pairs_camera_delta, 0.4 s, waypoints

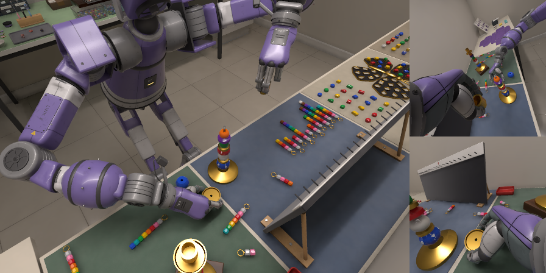R 18 176 724, 47 6 88, 78 45 -45, 36, tips 16 11 124, 15 79 125, 6 45 63, -10 43 56. L 156 -137 636, 3 68 74, 36 -70 62, 22, tips 15 -28 124, 23 -65 125, 7 -65 125, -11 -43 56. Base. Camera 666, -3 -68 -74

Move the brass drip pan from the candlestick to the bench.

R: position x=-11 y=-8 z=-23 rotation rx=+0.1 ry=+0.2 rz=+0.2 grip=+6 thumb thumb_x=+0 thumb_y=-4 thumb_z=+0 index index_x=+0 index_y=+6 index_z=+0 middle middle_x=+0 middle_y=-2 middle_z=+8 ring ring_x=+0 ring_y=-2 ring_z=+7 | L: position x=+0 y=+0 z=+0 grip=-15 thumb thumb_x=+1 thumb_y=-10 thumb_z=-3 index index_x=-1 index_y=+5 index_z=-1 middle middle_x=+0 middle_y=+5 middle_z=-2 ring ring_x=+0 ring_y=+0 ring_z=+0 | base forward=+0 left=+0 turn_left=+0.0
